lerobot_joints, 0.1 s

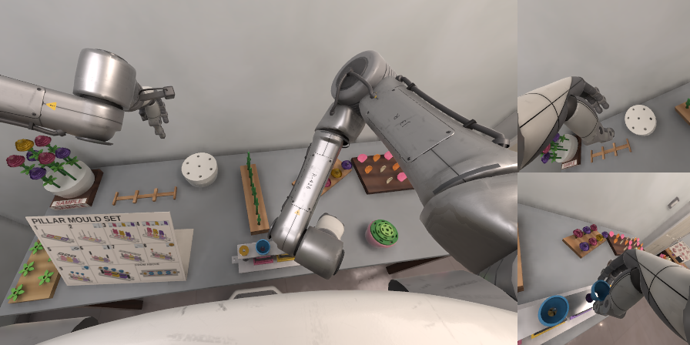R joints 82 21 -126 136 -132 97 10, 305 -201 160, 0 0 -100, 71 -71 0, 39, tips 14 22 134, 26 76 136, 7 77 135, -11 47 60. L joints 104 69 -118 136 44 -64 114, 584 211 382, 0 0 -100, -98 -17 0, 40, tips 14 -23 134, 25 -79 136, 6 -79 135, -11 -43 71. Torso joints 918. Base. Head -6 55. Camera 128 -6 785, 56 -6 -82, -11 -99 0
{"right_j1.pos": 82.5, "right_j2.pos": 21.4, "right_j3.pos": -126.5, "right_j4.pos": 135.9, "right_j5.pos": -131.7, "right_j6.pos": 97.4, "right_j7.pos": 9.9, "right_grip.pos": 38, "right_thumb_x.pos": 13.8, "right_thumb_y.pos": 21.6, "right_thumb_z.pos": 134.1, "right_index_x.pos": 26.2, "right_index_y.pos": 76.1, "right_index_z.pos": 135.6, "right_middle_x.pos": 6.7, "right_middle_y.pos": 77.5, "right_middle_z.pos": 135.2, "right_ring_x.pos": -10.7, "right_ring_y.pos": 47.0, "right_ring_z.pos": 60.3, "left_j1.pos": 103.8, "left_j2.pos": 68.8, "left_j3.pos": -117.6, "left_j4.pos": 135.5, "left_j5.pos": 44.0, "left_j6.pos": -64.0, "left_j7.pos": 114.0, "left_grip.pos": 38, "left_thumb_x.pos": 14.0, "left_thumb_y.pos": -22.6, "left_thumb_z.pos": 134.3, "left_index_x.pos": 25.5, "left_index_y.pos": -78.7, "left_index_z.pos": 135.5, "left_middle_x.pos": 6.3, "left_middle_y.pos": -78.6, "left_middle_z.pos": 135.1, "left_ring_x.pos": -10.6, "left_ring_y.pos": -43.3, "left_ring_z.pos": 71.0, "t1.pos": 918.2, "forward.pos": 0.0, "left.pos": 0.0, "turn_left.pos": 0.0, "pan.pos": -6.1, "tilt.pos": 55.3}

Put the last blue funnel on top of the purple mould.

{"right_j1.pos": 81.8, "right_j2.pos": 20.4, "right_j3.pos": -126.7, "right_j4.pos": 135.1, "right_j5.pos": -131.7, "right_j6.pos": 98.6, "right_j7.pos": 10.5, "right_grip.pos": 23, "right_thumb_x.pos": 14.5, "right_thumb_y.pos": 34.4, "right_thumb_z.pos": 132.0, "right_index_x.pos": 25.0, "right_index_y.pos": 68.9, "right_index_z.pos": 133.9, "right_middle_x.pos": 6.7, "right_middle_y.pos": 72.6, "right_middle_z.pos": 134.0, "right_ring_x.pos": -10.7, "right_ring_y.pos": 47.1, "right_ring_z.pos": 60.3, "left_j1.pos": 103.8, "left_j2.pos": 68.8, "left_j3.pos": -117.6, "left_j4.pos": 135.5, "left_j5.pos": 44.0, "left_j6.pos": -64.0, "left_j7.pos": 114.0, "left_grip.pos": 39, "left_thumb_x.pos": 14.1, "left_thumb_y.pos": -22.6, "left_thumb_z.pos": 134.3, "left_index_x.pos": 25.4, "left_index_y.pos": -79.3, "left_index_z.pos": 135.5, "left_middle_x.pos": 6.3, "left_middle_y.pos": -78.6, "left_middle_z.pos": 135.0, "left_ring_x.pos": -10.6, "left_ring_y.pos": -43.0, "left_ring_z.pos": 71.0, "t1.pos": 918.1, "forward.pos": -0.1, "left.pos": 0.0, "turn_left.pos": 0.0, "pan.pos": -6.0, "tilt.pos": 55.3}
